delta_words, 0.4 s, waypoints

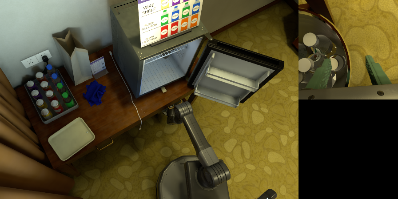R 430 2066 710, 40 90 18, 46 -2 -89, 60. Base. Camera 2343, 8 92 38, 100 -9 0

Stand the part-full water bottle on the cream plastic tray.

R right 29 up 120 near 66 tipnear 5 cw 20 tipleft 18 B500500500
